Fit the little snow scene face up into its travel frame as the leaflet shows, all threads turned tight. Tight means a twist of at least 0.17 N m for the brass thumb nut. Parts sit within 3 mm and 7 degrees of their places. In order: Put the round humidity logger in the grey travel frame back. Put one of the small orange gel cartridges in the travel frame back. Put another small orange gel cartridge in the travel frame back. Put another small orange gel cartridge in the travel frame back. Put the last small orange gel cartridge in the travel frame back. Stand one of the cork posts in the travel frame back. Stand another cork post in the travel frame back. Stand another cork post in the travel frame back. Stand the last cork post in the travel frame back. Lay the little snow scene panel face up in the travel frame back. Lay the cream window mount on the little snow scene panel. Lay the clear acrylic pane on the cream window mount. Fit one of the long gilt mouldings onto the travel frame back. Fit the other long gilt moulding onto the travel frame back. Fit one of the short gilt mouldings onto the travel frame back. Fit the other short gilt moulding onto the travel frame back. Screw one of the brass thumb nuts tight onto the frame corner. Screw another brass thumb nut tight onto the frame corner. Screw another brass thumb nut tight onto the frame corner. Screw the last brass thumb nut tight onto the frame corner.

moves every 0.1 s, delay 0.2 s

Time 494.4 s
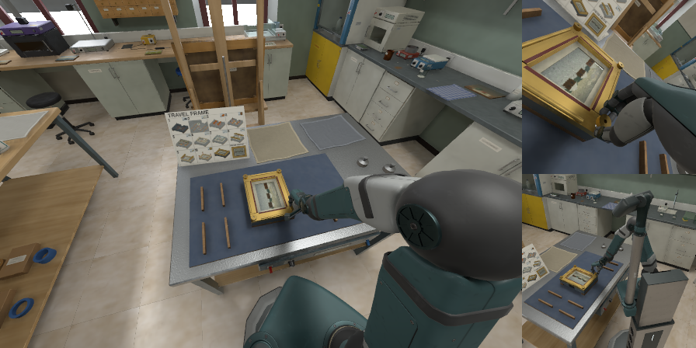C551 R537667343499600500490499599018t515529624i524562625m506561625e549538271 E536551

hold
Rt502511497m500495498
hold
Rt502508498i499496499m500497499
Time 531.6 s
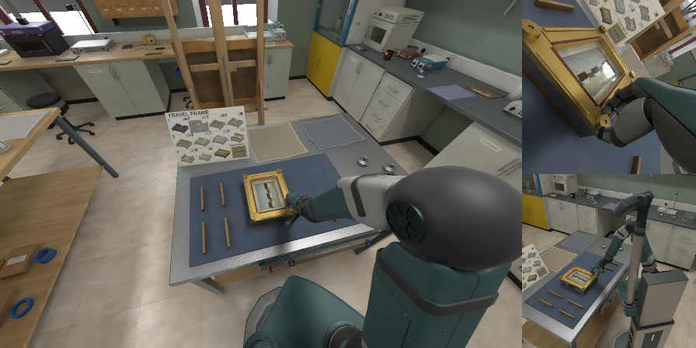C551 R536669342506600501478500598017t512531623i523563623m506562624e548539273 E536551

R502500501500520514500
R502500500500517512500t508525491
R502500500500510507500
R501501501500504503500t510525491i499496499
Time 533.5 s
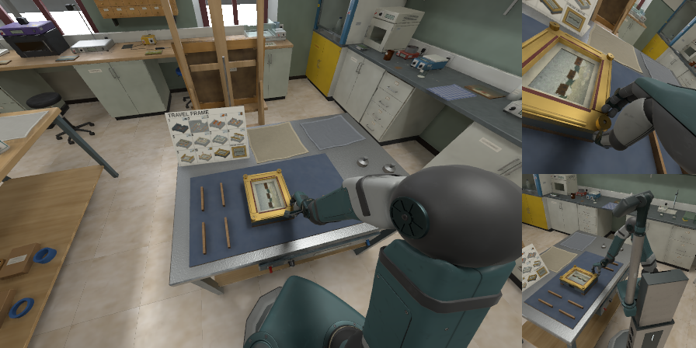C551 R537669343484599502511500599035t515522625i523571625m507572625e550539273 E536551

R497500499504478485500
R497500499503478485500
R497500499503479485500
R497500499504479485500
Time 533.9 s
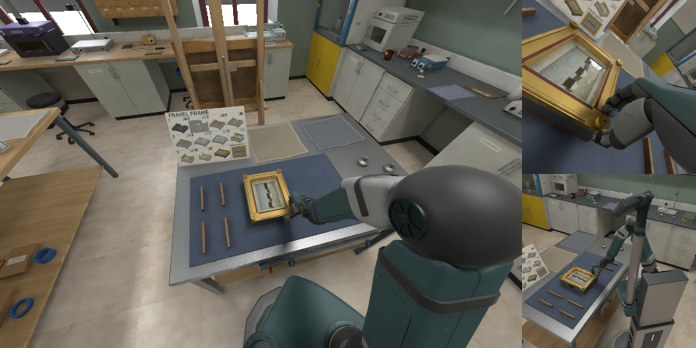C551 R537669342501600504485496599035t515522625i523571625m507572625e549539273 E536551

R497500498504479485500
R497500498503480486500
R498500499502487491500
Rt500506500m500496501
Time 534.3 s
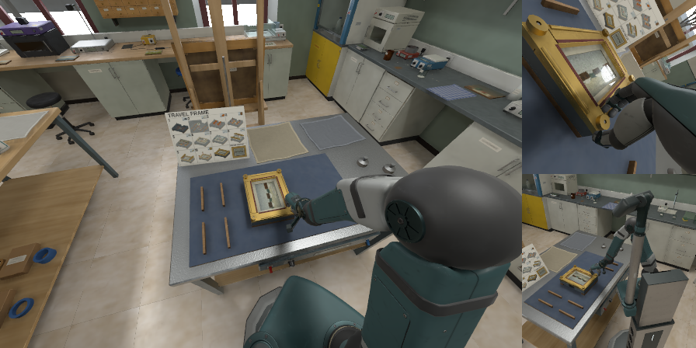C551 R536669342523596514452499588035t515522625i523572626m507572625e547539273 E536551

R499501499
Rt500506500m500495500
Rt500505500m500494500
Rt500500499m500494500
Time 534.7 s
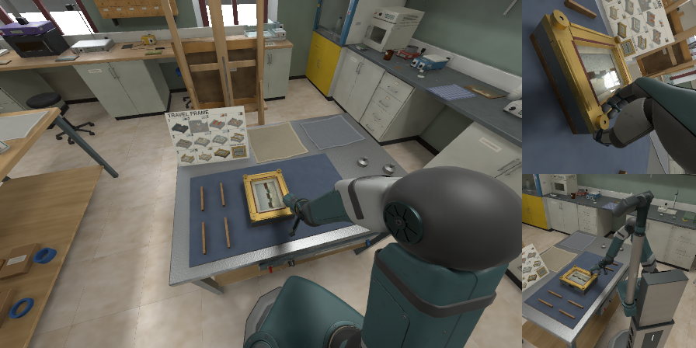C551 R536669342525595516448500586028t515527625i523572625m507568626e547539273 E536551

Rm500494500
Ri501499500m500494500
Rt501501500m500499499
Rt501511498i500495499m499495497
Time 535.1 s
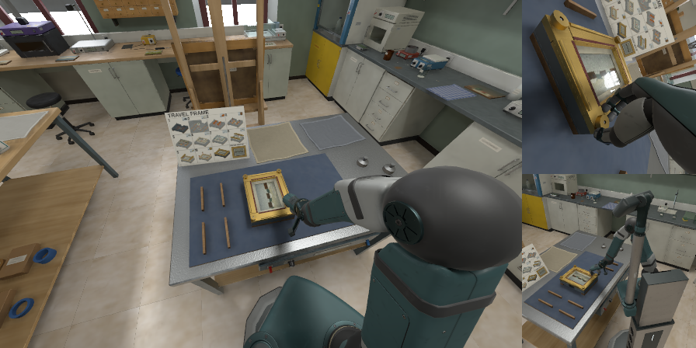C551 R536669343525595516448499586025t515526624i523572625m507562626e547539273 E536551

Rt502521494i500490498m499491495
R500500499499501501500t503527490i499486496m499488494
R500500500497507505500t503526491
R501500501495514510500i499485496m499488495
R502500501494519513500
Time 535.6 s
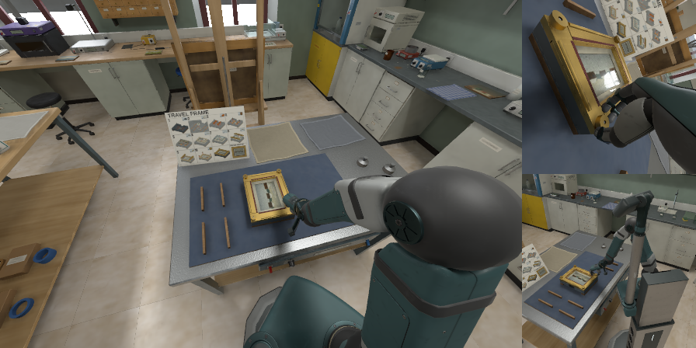C551 R536669342523596513452499588022t514529624i523572625m506560625e547539273 E536551

R503499501494521514500
R503499501495523515500
R502500502497523515500t507524491i500495499m500487494
R502500501499521514500
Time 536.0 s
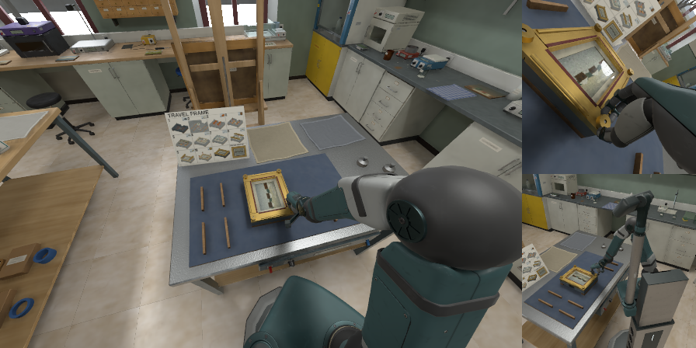C551 R536669342502600501484500599016t510531623i523563623m505561625e548539273 E536551

R502500501500518513500
R501500501500511508500t511523492
hold
hold
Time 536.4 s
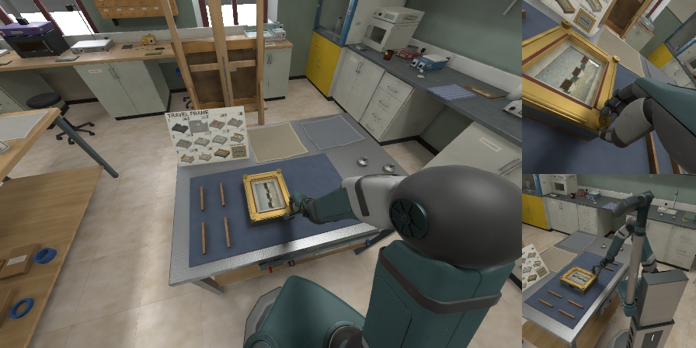C551 R536669342489599501504499600015t509532623i524563624m505561625e549539273 E536551

hold
Rt512523491i498494498
R499500501500501501500
hold
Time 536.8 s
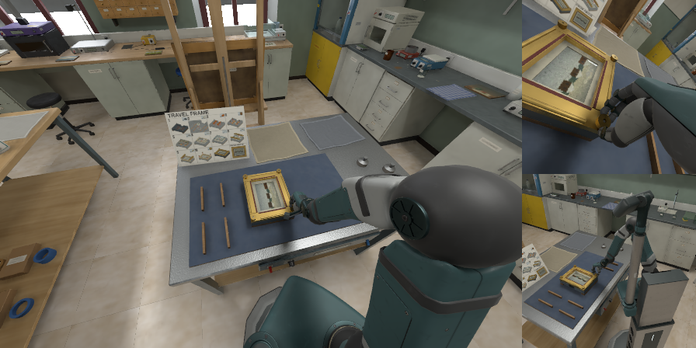C551 R537669342489599501504499600015t510532623i523563624m505561625e549539273 E536551

Rt513523491
hold
hold
hold
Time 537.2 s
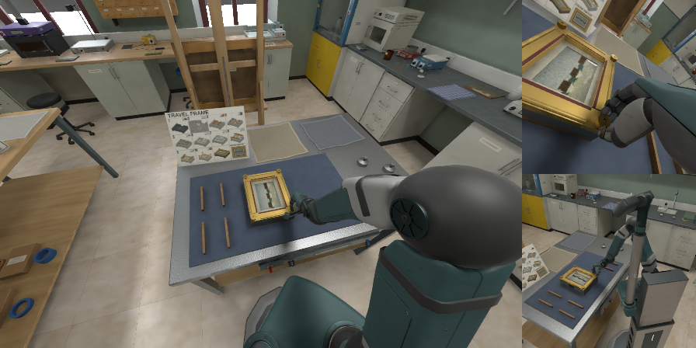C551 R537669342488599501505500600016t512531623i523564624m505560625e549539273 E536551

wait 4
Rt510518494i499495498m500490496
Rt504506499i500498500m500497499
Rt500499500i500501500m500501500
Rt500497500i500503500m500503500
Rt501496500i500505500m500505500
R500500501t503493500i500508501m500510500
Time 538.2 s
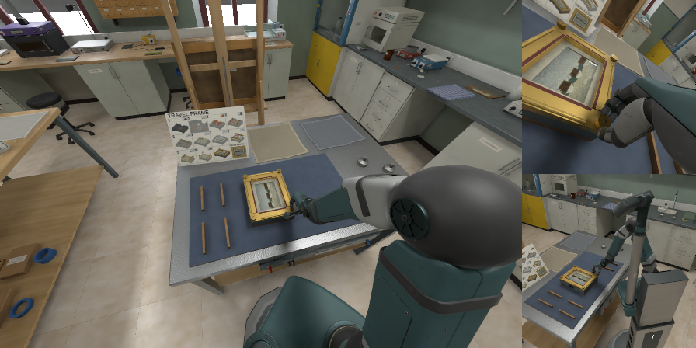C551 R537669342488599501505499600020t511529623i523565624m505563625e549539273 E536551

Rt504494501i501504501m501509500
Rt503497501m501505500
Rm501501500
hold
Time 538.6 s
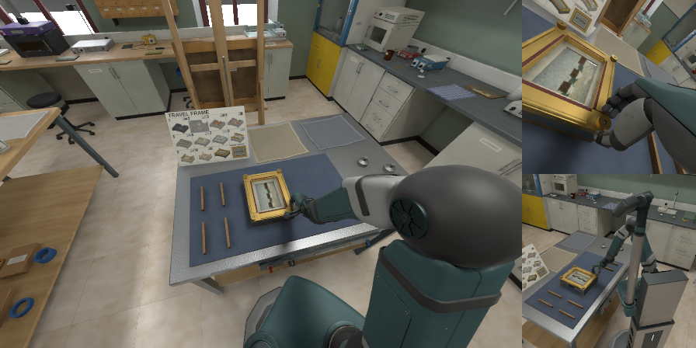C551 R537669343488599501505500600034t515522624i524571625m506572625e549539273 E536551

Rm500499500
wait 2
R499500500501491493500
R498500499503481487500
R497500499505477484500
R496500499505477484500
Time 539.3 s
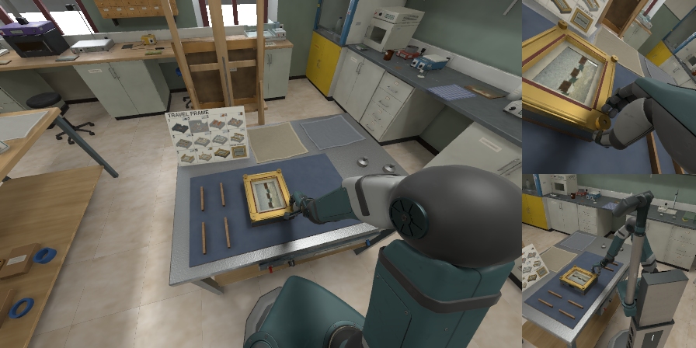C551 R537669343497600502492498600034t515522625i524571625m506571625e549539273 E536551

R496500498505478484500
R497500498505478484500
R497500498505478484500
R497501498505480485500
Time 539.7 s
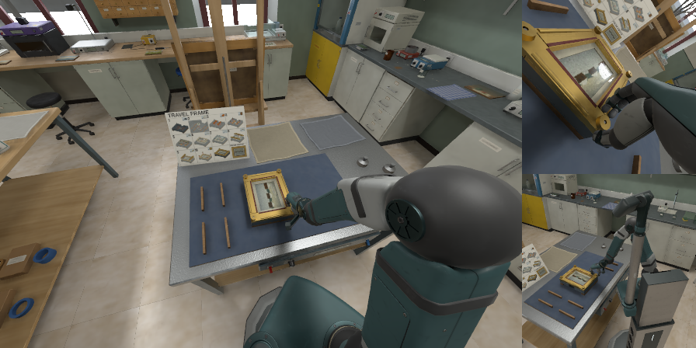C551 R536669342519597513458496591034t515522625i524571625m506571625e548539273 E536551

R498501498503487490500
Rt500506500i501500500m500496500
R500501499i501500500
Rt500505500m500496500
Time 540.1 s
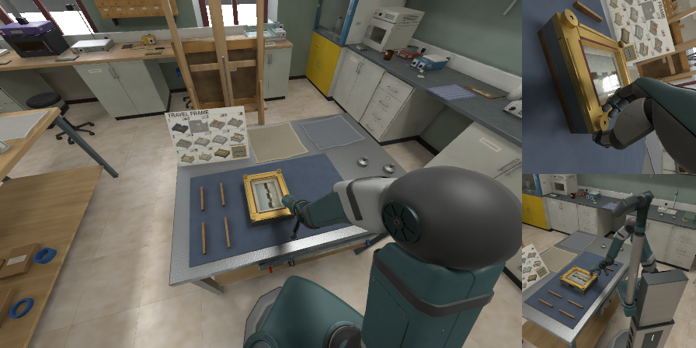C551 R536669343530593522441500581034t515523625i523573625m506571625e547539273 E536551

Rt501500500m500496500
Rm500496500
Ri501500500m500496500
Rm500496500
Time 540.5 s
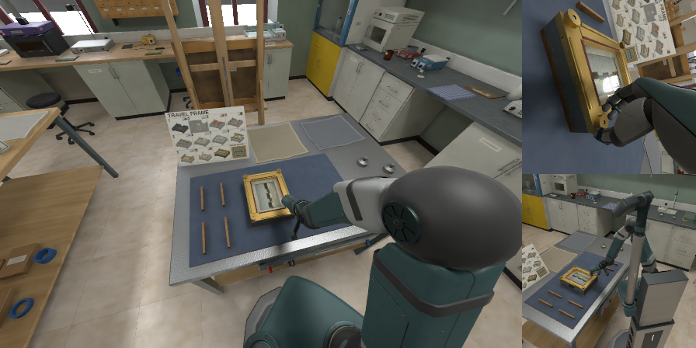C551 R536669343530593522441500581028t515526625i524573625m506565625e547539273 E536551

Rm500496500
Rm500496500
Rt500501500m501500500
Rt501511497i500496499m500496498
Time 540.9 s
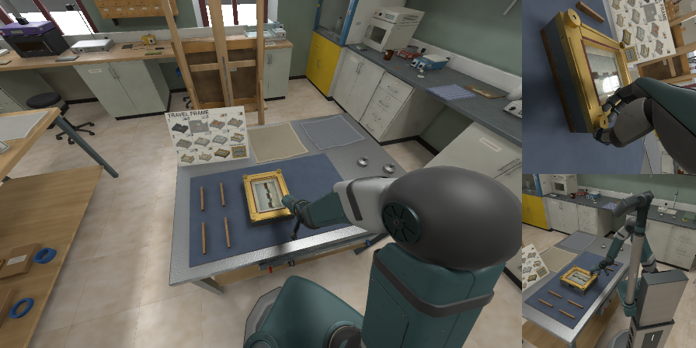C551 R536669343530593522441500581025t515527624i524573625m507561625e547539273 E536551

Rt502521493i499491498m499492495
R500501499499502501500t502527490i499487497m499488494
R500500500496508505500i499486497
R501500501493514510500t503525491
R502500502492519513500
R503500502492522515500
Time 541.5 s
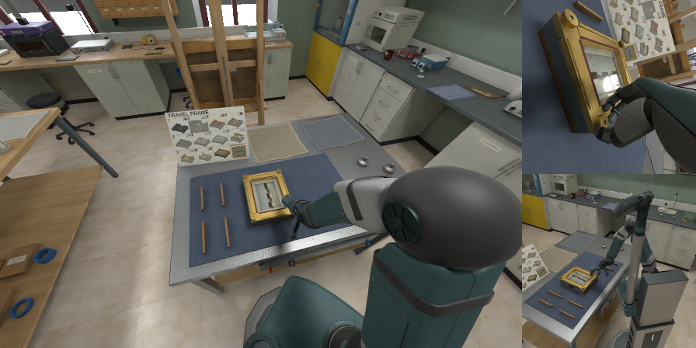C551 R536669342525596515449500586022t513529624i524572625m506560624e547539273 E536551

R503499501494523516500
R502499501495523516500t508525491
R502499501497521514500
R501500501498518512500t510524492i500498500m499487495
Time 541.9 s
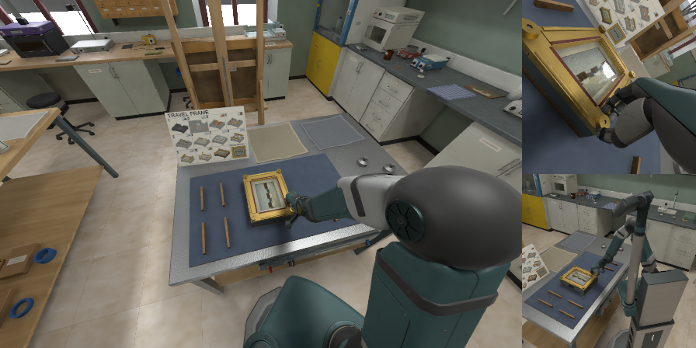C551 R536669342508600502475500597016t510531623i523563623m506561624e548539273 E536551

R501500501499512508500
Rt512524491
R499500501i499497499m500487494
hold
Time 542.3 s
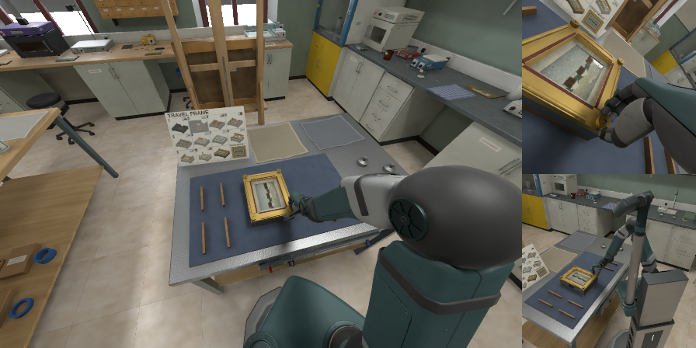C551 R536669342495600500495500600016t510532623i523564624m505560625e549539273 E536551

hold
Rt512522492i499495498
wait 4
Rt513523492
hold
hold
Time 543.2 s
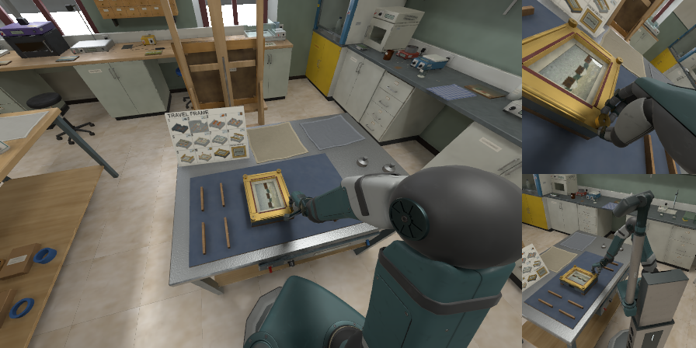C551 R536669342495600500495500600016t512532623i523564623m506560625e549539273 E536551

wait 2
Rt510518494i499496499m500490496
Rt503506499i500499500m500497499
Rt500499500i500501500m500501500
Rt500497500i500503500m500503500
R499500501t501496500i500505500m500505500
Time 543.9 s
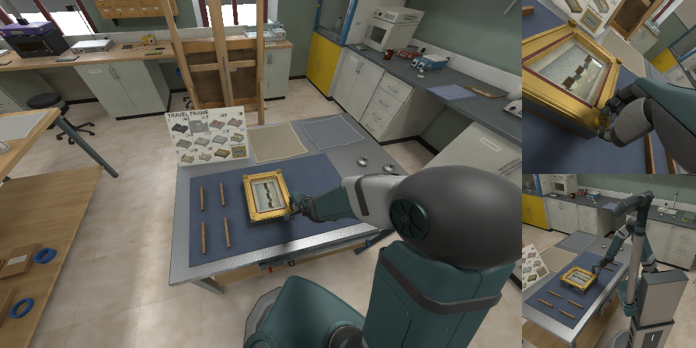C551 R536669342495600500495500600018t511530624i523565624m505561625e549539273 E536551

Rt503493500i500507501m500510500
Rt504493500i501504501m501508500
Rt503496500i501501501
Rt501499500m501501500
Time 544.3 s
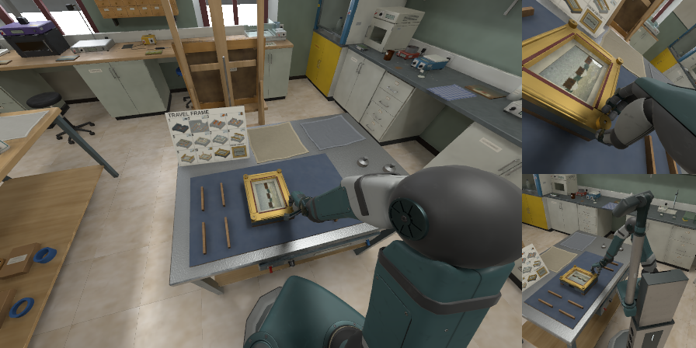C551 R536669343494600500496500600033t514523624i523571624m506571625e549539273 E536551

hold
hold
R499500499501492495500i500501500
R498500499503484489500
R497500499504481487500
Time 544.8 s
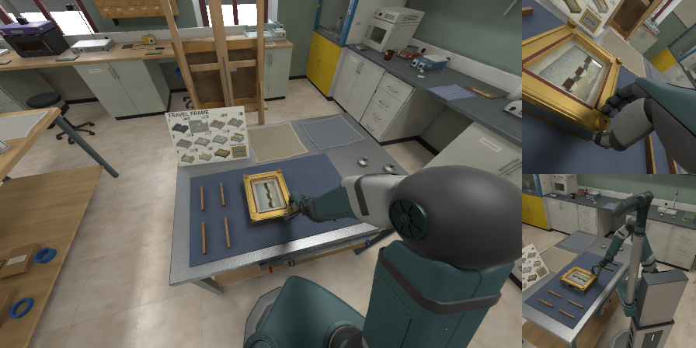C551 R536669342497600500492500600035t515522624i524571625m507571625e549539273 E536551

R497500499504481487500
R498500499503481487500
R498500499503482488500
R498500499502489492500
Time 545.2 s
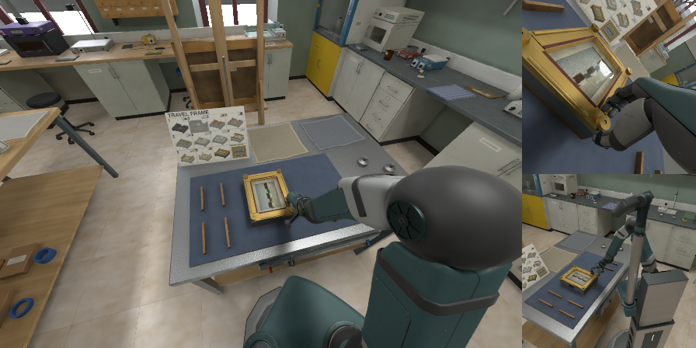C551 R536669342516598507464499593035t515522624i524572625m507572625e548539273 E536551

Rt500504500i500501500m500496500
hold
R500500500500500500500t500504500m500495500
Rt500503500i500501500m500495500
